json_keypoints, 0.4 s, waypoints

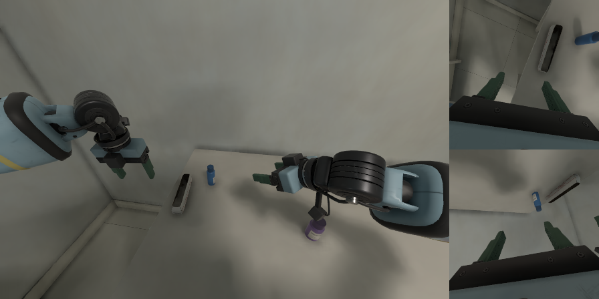R 531 -129 220, 68 45 -58, -55 84 0, 81. L 536 265 205, 14 0 -99, 0 -100 -1, 79. Base. Head 0 34. Camera 205 0 521, 83 0 -56, 0 -100 0
{"right": {"points": [449.0, -182.6, 288.9, 558.7, -171.2, 219.8, 503.5, -86.7, 219.8]}, "left": {"points": [518.6, 264.9, 324.2, 535.7, 216.1, 205.2, 535.7, 314.8, 205.7]}, "base": [0.0, 0.0, 0.000], "head": [0.000, 0.600]}

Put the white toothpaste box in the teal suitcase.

{"right": {"points": [451.6, -144.4, 281.7, 561.5, -130.5, 214.4, 507.5, -48.8, 214.3]}, "left": {"points": [549.5, 232.0, 296.0, 562.0, 183.7, 176.4, 562.8, 281.3, 176.9]}, "base": [0.0, 0.1, 0.000]}
